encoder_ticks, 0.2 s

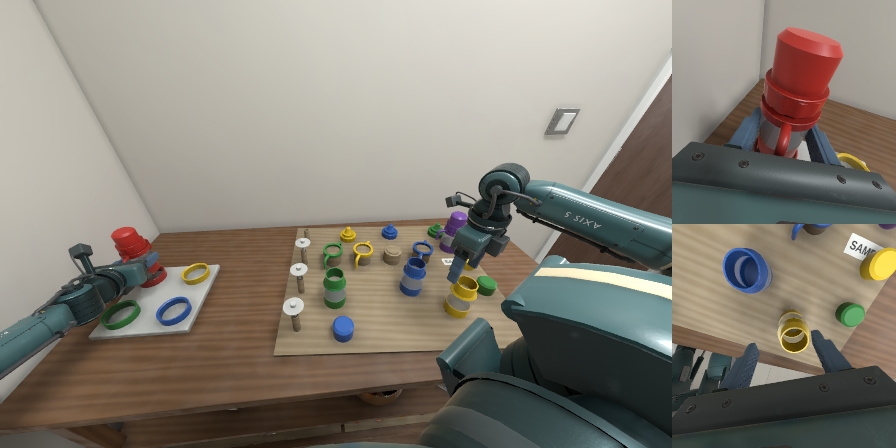R joints 100 116 -94 124 -91 96 9, 235 -494 967, 1 0 -100, -1 -100 0, 72. L joints 71 20 -90 47 -6 -9 -91, 780 129 914, 90 -32 -29, -34 -94 -1, 56. Torso joints 387. Base. Head -35 34. Camera 102 -51 1334, 68 -47 -56, -57 -82 0
3187,3366,980,3458,1016,3141,2148,72,2855,2275,1026,2586,1983,1948,1010,56,387,0,0,2048,1652,2434

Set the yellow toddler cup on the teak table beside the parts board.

3170,3394,967,3449,997,3126,2066,72,2855,2275,1026,2588,1983,1947,1010,47,387,0,0,2048,1653,2434
